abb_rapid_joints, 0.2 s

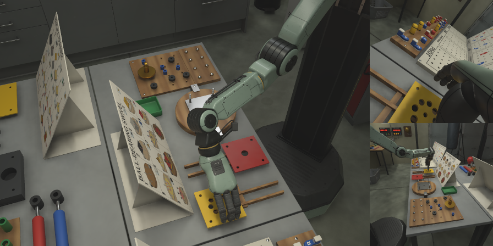R joints 5 44 46 35 -78 -69, 761 65 59, -4 2 -100, 49 87 -1, 115, tips 20 -24 142, 27 136 143, 5 136 144, -17 137 139. Torso joints 710. Base. Camera 1275 382 1071, -49 -45 -75, -67 75 -2
MoveAbsJ [5.0,43.9,46.0,35.0,-77.6,-68.8], vmax, fine, tool0;
g_MoveTo 115.2;
Set_thumb [19.5,-23.5,141.7];
Set_index [27.1,135.5,142.8];
Set_middle [5.1,136.0,143.9];
Set_ring [-16.5,136.6,139.2];
Set_torso [710.3];
Set_base [0.0,0.0,0.0];

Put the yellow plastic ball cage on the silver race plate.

MoveAbsJ [5.0,43.7,45.1,35.4,-76.3,-70.2], vmax, fine, tool0;
Set_thumb [19.6,-23.5,141.7];
Set_index [27.2,135.9,142.5];
Set_middle [5.0,136.6,143.2];
Set_ring [-16.1,137.0,138.7];
Set_base [0.1,0.0,0.0];
